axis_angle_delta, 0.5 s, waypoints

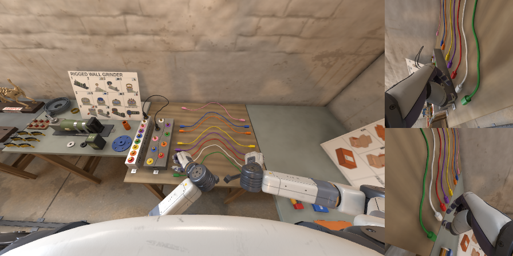R 373 -317 42, 1 -64 -77, 100 -1 2, 10, tips 15 29 124, 15 64 125, 7 44 74, -10 40 66, -22 39 59. L 375 77 41, 2 64 -76, -100 1 -2, 10, tips 15 -29 124, 15 -65 125, 6 -43 75, -10 -41 66, -21 -39 59. Base. Head 0 52. Camera 126 0 655, 62 0 -78, 0 -100 0

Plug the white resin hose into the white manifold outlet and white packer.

right position: 0.0 -0.1 -2.8; rotation: -0.04 -0.01 1.00 0.5; gripper: 1.0; thumb: 0.0 0.0 0.0; index: 0.0 0.0 0.0; middle: 0.0 0.0 0.0; ring: 0.0 0.0 -0.1; little: 0.0 0.0 0.0
left position: 0.1 0.0 -2.8; rotation: -0.91 -0.25 -0.34 0.1; gripper: 1.1; thumb: 0.0 0.0 0.0; index: 0.0 0.0 0.0; middle: 0.0 0.0 -0.1; ring: 0.0 0.0 0.0; little: 0.0 0.0 -0.1
base: 0.0 0.0 0.0
head: -0.1 0.0
